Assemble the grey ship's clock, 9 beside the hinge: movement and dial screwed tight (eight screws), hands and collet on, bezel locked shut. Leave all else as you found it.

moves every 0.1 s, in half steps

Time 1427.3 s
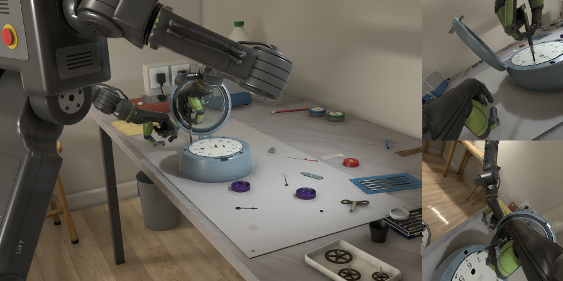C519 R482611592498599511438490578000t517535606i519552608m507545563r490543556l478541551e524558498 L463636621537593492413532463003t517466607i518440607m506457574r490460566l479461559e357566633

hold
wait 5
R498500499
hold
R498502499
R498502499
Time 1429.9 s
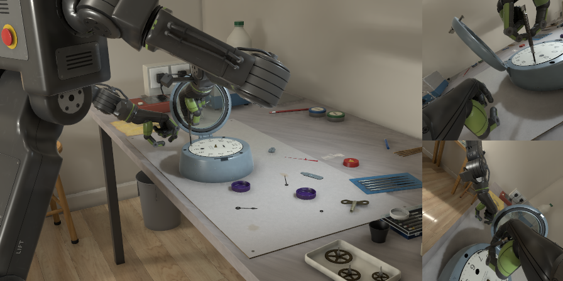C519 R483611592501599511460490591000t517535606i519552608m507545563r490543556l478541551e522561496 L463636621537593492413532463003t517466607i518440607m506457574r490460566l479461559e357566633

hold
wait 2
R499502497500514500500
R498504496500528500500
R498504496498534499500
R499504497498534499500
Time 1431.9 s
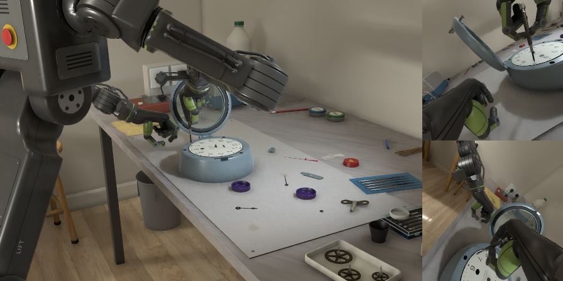C519 R483611592502599511462490592000t517535606i519552608m507545563r490543556l478541551e522561496 L463636621537593492413532463003t517466607i518440607m506457574r490460566l479461559e357566634

R502494501502458501500
hold
hold
hold
hold
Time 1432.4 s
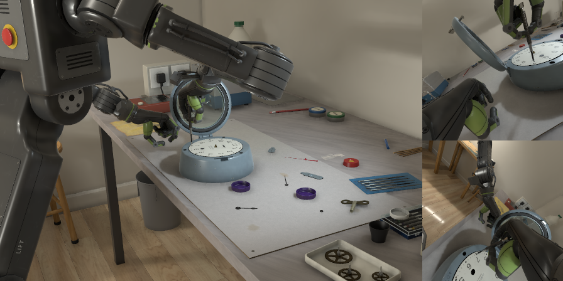C519 R483610592499599512446489584000t517535606i519552608m507545563r490543556l478541551e524558497 L463636621537593492413532463003t517466607i518440607m506457574r490460566l479461559e357566633

R498498499
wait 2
R497502498500494500500
R496506495500492500500
R495504497500494500500
R497500498
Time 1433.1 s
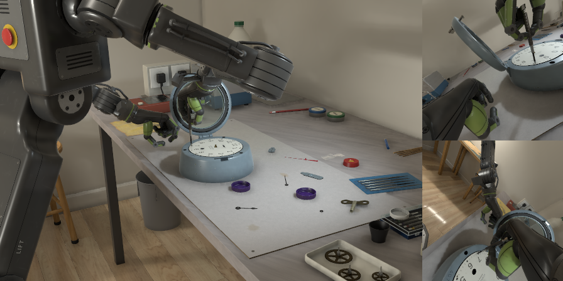C519 R482611592499599512443490581000t517535606i519552608m507545563r490543556l478541551e524558498 L463636621537593492413532463003t517466607i518440607m506457574r490460566l479461559e357566633

hold
hold
hold
hold
hold
hold
R499498497
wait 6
R497498501
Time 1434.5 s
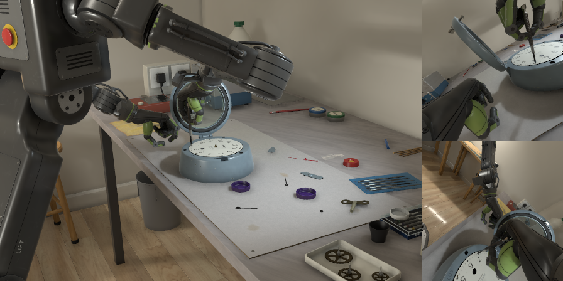C519 R482611592499599512442490581000t517535606i519552608m507545563r490543556l478541551e524558498 L463636621537593492413532463003t517466607i518440607m506457574r490460566l479461559e357566633

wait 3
R498500499
R498502499
R498502499
R499504497
hold
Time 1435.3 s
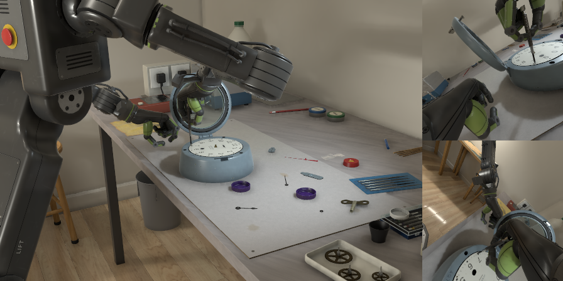C519 R482611592499599512442489581000t517535606i519552608m507545563r490543556l478541551e524558498 L463636621537593492413532463003t517466607i518440607m506457574r490460566l479461559e357566633

hold
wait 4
R498506499
hold
R499508497
hold
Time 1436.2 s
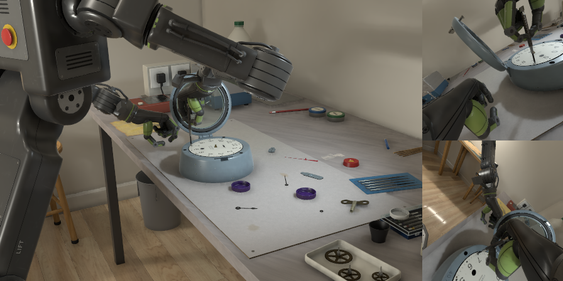C519 R482612592498599512442489581000t517535606i519553608m507545563r490543556l478541551e524558498 L463636621537593492413532463003t517466607i518440607m506457574r490460566l479461559e357566633

hold
R499506497498512499500
R501506496498522499500
R499506494500526500500
R501506496500526500500
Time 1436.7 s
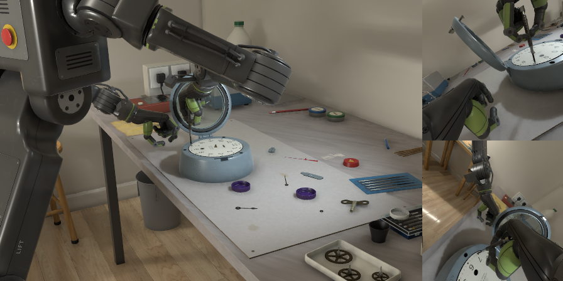C519 R483612592500599512456489589000t517535606i519553608m507545563r490543556l478541551e523560496 L463636621537593492413532463003t517466607i518440607m506457574r490460566l479461559e357566633

R499506497500516500500
hold
hold
hold
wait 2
R499506494498520499500
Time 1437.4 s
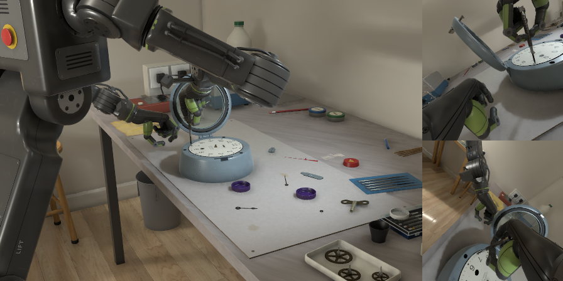C519 R483612592501599512461489592000t517535606i519553608m507545563r490543556l478541551e522561496 L463636621537593492413532463003t517466607i518440607m506457574r490460566l479461559e357566634

R499508494498540499500
R499508494498546499500
R501508496498544499500
R499506497500528500500
R499506497500512500500
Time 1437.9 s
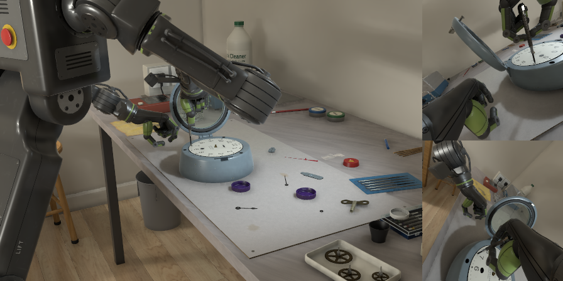C519 R483612592505599511493489599000t517535606i519553608m507545563r490543556l478541551e518569495 L463636621537593492413532463003t517466607i518440607m506457574r490460566l479461559e357566633

hold
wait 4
Rt502516492i503485490
Rt503516492
R501510496
hold
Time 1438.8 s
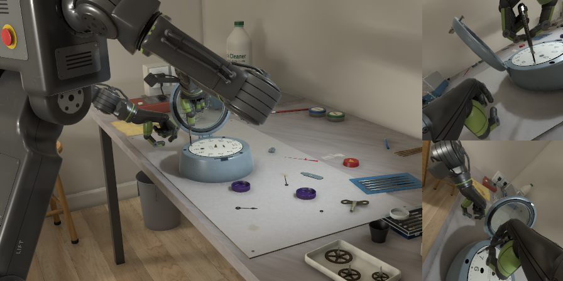C519 R483612592505599511493489599000t517535606i519553608m507545563r490543556l478541551e517569495 L463636621537593492413532463003t517466607i518440607m506457574r490460566l479461559e357566634

R501512496
hold
hold
R501510496498520499500e491514503
R501510496498540499500
R499510494498546499500
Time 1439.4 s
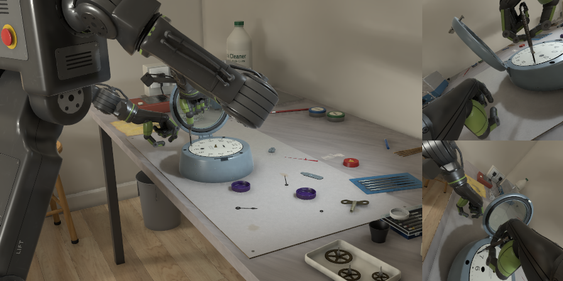C519 R483612592506599511507489599000t517535606i519553608m507545563r490543556l478541551e516572496 L463636621537593492413532463003t517466607i518440607m506457574r490460566l479461559e357566633

R499510494498544499500
R501510496500530500500
hold
hold
hold
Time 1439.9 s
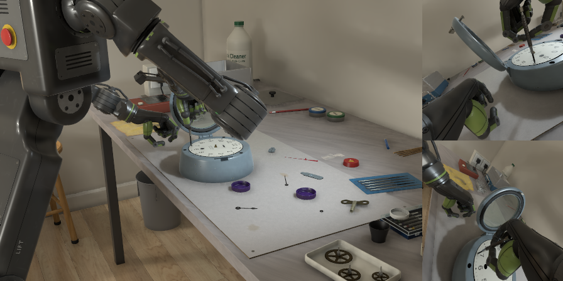C519 R483612592508599510528488595000t517535606i519553608m507545563r490543556l478541551e511577498 L463636621537593492413532463003t517466607i518440607m506457574r490460566l479461559e357566634

hold
R498510496
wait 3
R501504496
R501496496
R499490497498500499500
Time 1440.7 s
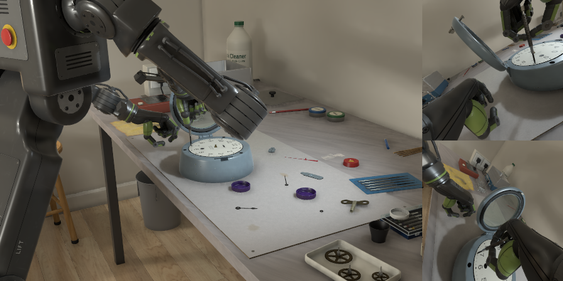C519 R483612591508599509528489595000t517536606i519553608m507545563r490543556l478541551e511577498 L463636621537593492413532463003t517466607i518440607m506457574r490460566l479461559e357566634

R498486499
R497488498
hold
hold
hold
hold
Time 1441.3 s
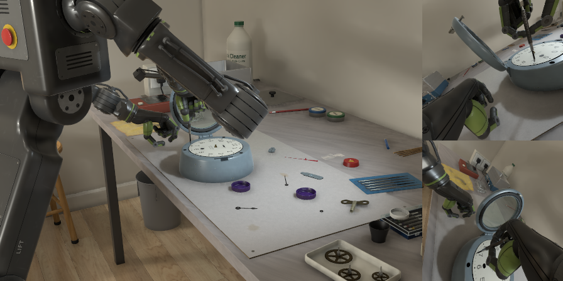C519 R483610591509599508528489595000t517536606i519553608m507545563r490543556l478541551e511577498 L463636621537593492413532463003t517466607i518440607m506457574r490460566l479461559e357566634

Rt503514493i503487491
Rt502513493
Ri502488492
hold
Rt502512494
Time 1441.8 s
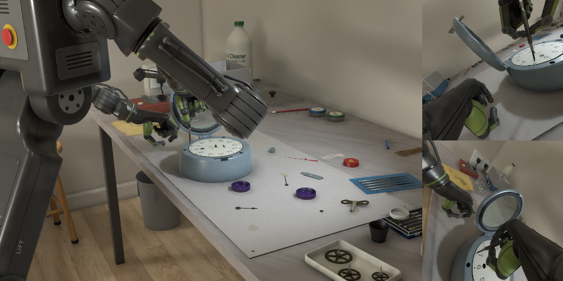C519 R483610591509599508528489595000t517536606i520553608m507545563r490543556l478541551e512577498 L463636621537593492413532463003t517466607i518440607m506457574r490460566l479461559e357566634

Ri502489492
hold
hold
Rt502511494
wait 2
R499500502499476497500
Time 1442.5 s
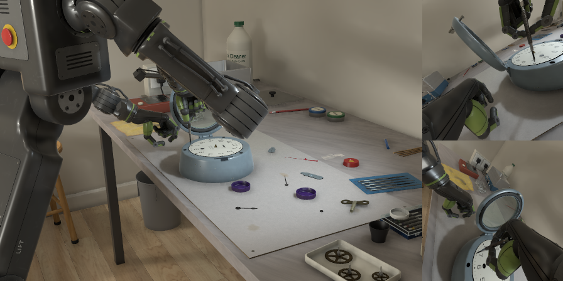C519 R483610591509599508528489595000t517536606i519553608m507545563r490543556l478541551e511577498 L463636621537593492413532463003t517466607i518440607m506457574r490460566l479461559e357566634

R499500504499452494500
R502498501501444496500
R500498500501448498500
R498498499502468501500
R498496499
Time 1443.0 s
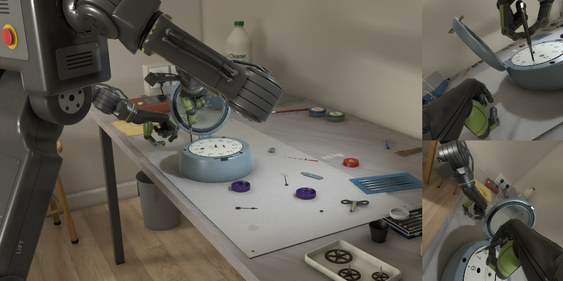C519 R483610592507599512486489598000t517536606i519553608m507545563r490543556l478541551e518568495 L463636621537593492413532463003t517466607i518440607m506457574r490460566l479461559e357566634

hold
R498498499500500500500
hold
hold
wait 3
R498502496500496500500
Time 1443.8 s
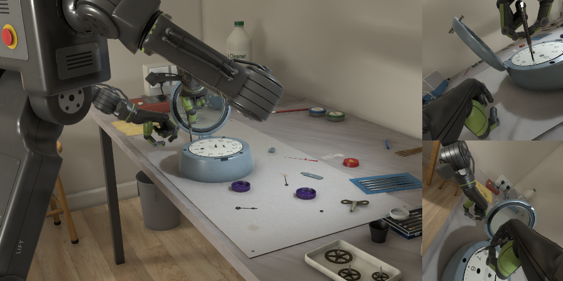C519 R483610592507599512486489598000t517536606i519553608m507545563r490543556l478541551e519567495 L463636621537593492413532463003t517466607i518440607m506457574r490460566l479461559e357566633

R497506493500492500500
hold
hold
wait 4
R497498498
hold
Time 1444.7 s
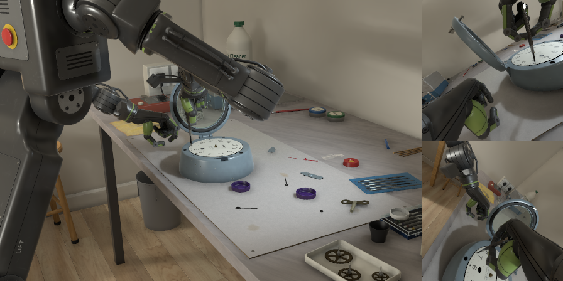C519 R483611592507599512482489598000t517536606i519553608m507545563r490543556l478541551e519567494 L463636621537593492413532463003t517466607i518440607m506457574r490460566l479461559e357566633

hold
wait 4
Rt503515492i503486490
R498500499t503516491i503485489
R499504497
R499506497
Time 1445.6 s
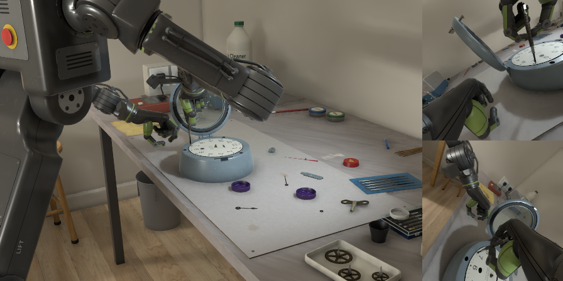C519 R483611592507599512482489598000t517536606i520553608m507545563r490543556l478541551e519567494 L463636621537593492413532463003t517466607i518440607m506457574r490460566l479461559e357566634

R499508497
R499512497
R501512496
R501512496498502499500
R501510496498518499500
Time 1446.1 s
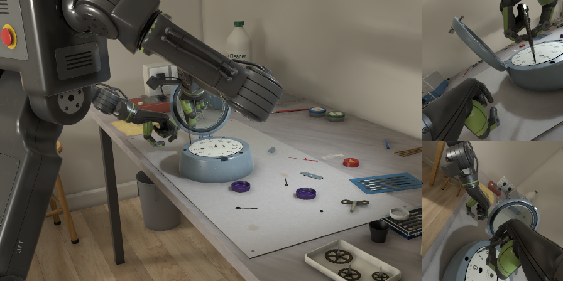C519 R483612592507599513484489598000t517536606i520553608m507545563r490543556l478541551e518567494 L463636621537593492413532463003t517466607i518440607m506457574r490460566l479461559e357566633

R501510496497532501500e482524505
R499510497497538501500e477530509
R499508497498542499500e472536513
R499508494498542499500e471538514
R499508494498538499500
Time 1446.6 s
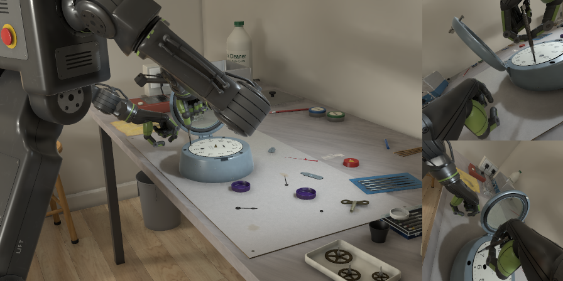C519 R483612591510599509520489597000t517536606i520553607m507545563r490543556l478541551e513575497 L463636621537593492413532463003t517466607i518440607m506457574r490460566l479461559e357566633

R499508497498524499500
hold
hold
hold
R501500496
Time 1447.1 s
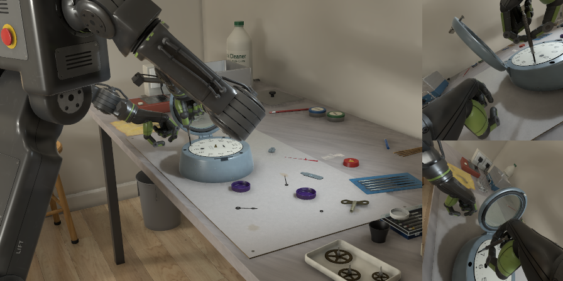C519 R483612591511599508527489596000t517536606i520552607m507545563r490543556l478541551e510578499 L463636621537593492413532463003t517466607i518440607m506457574r490460566l479461559e357566633

R501494498
R500488500
R498484499t503512494i502488493
Rt502508497i501492496m500501499r500501499l500501499
hold
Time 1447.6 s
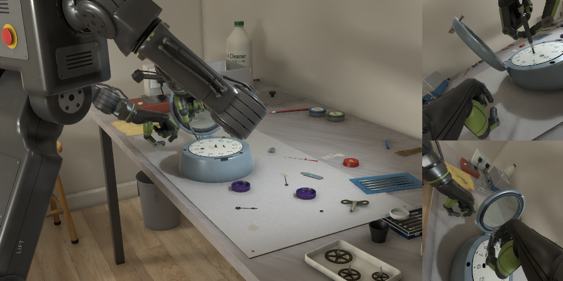C519 R483610591511599507527490596000t519538606i520549607m507545562r490543556l478542551e511577499 L463636621537593492413532463003t517466607i518440607m506457574r490460566l479461559e357566633

hold
Rt500509496i501493496m500500501
Rt501511495i502492495l500499501
Rt501512494i502491494
Rt501513493i502490493
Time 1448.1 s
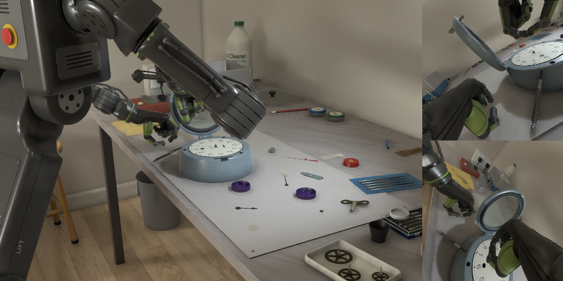C519 R483610591511599507527490596000t518540606i519549607m507545563r490544555l477542551e511577499 L463636621537593492413532463003t517466607i518440607m506457574r490460566l479461559e357566633

Rt501513492i502489492l501500500
Rt501511493i502491493m500500499l501501499
Rt500506496i501495496m500501497r500501498l500501498
Rt500501499i500500499
Rt500500499m500499501r500499501l501499501
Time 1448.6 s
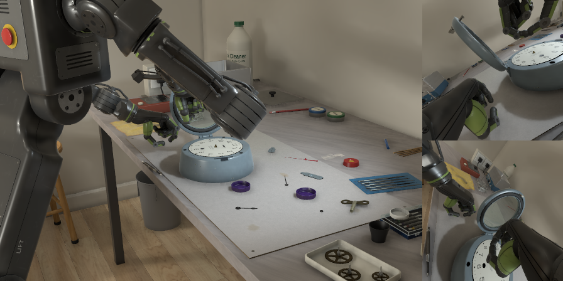C519 R483610591511599507527490596000t518539606i519551607m507546560r490544554l477542549e511577499 L463636621537593492413532463003t517466607i518440607m506457574r490460566l479461559e357566633

R501496498502500501500i501500500m500498505r500498504l501499503
R501494498m500498506r500498505l501499504
Rl501499503
R498498499m500500502r500499502l501499502
Ri499499499m500500502
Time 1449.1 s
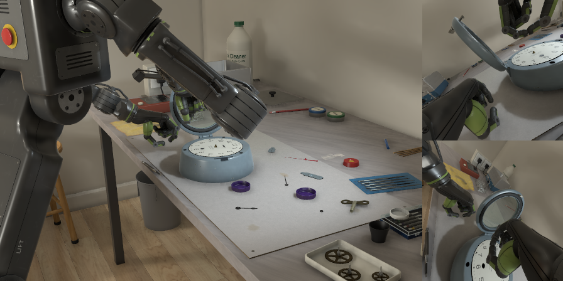C519 R483610591511599508527489596000t518539606i520551607m507544567r490541560l479540554e511577499 L463636621537593492413532463003t517466607i518440607m506457574r490460566l479461559e357566633

Rr500500501
Rl500500501
Rt500502500
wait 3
R488496492497506505500t500501499 L482486531
R476494486494514513500t500498500i500503501m500500502r500499502l501500501 L467474564
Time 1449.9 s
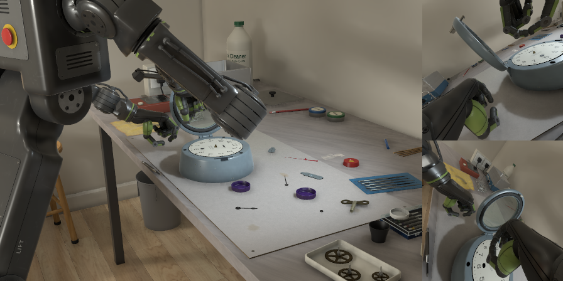C519 R482610591509599507529491595000t518539606i519551607m507544568r490542560l478540555e511578499 L462635623537593492412531463003t517466607i518440607m506457574r490460566l479461559e356564634

R466496487493518514500t500493502i499510501r500498503l501499503 L458470580
R461498486491522513500t500490502i498513501m499501504r500499505 L459472576
R452504489493528510500i498511500m499500505l500499503 L461472577
R442510493498532506500t500495500m500500502 L462470575
R437512494501532503500t500499499m500500501 L462470575
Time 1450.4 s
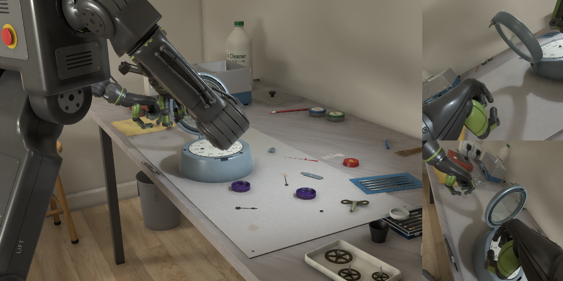C519 R470611588499600501550500586011t517529608i517566608m506544573r490540566l479539559e501586506 L451627645537593492413532463003t517466607i518440607m506457574r490460566l479461559e347552638

R437514497502532501500m500500501l500500501 L462470575
R441520499502534501500t500500499 L460470574
R445528499500534500500e436530532 L462472571
R459538504500530500500 L479482542
R473548511500524500500 L494492513
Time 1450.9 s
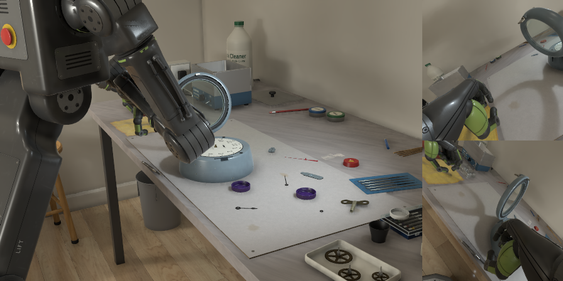C519 R455618588498600503574500567012t518529606i517566608m506544574r490540566l478539560e484595514 L442621664537592492413532463003t517466607i518440607m506457574r490460566l479461559e343543640

R485554512500520500500
R491556513502518501500
R491556513502518501500
R492552512500518500500
R494530506e486502507
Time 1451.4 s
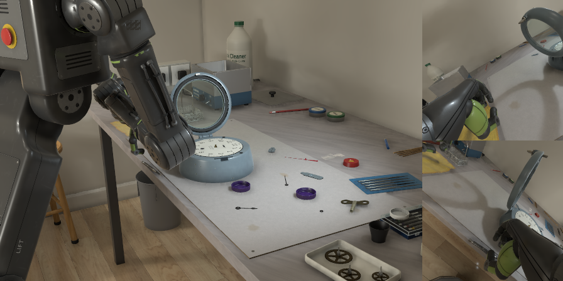C519 R452633592498600503585500552012t518529606i517566608m506544574r490540566l478539560e474599515 L442621664537593492412532463003t517466607i518440607m506457574r490460566l479461559e343542640

R499508502
hold
R502498497
hold
hold
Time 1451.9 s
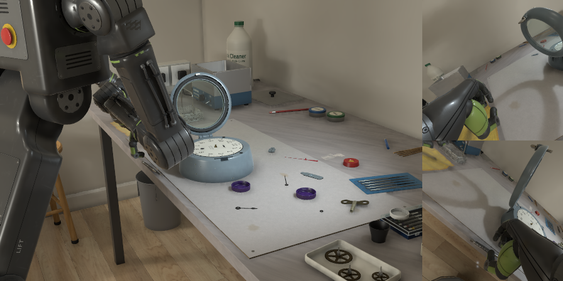C519 R452635593498600503586500552012t518529606i517566608m506544574r490540566l478539560e474598515 L442621664537593492412532463003t517466607i518440607m506457574r490460566l479461559e343542640

L501498496
R501498496
hold
hold
R501498498
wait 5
R499508497t500502499i500498499
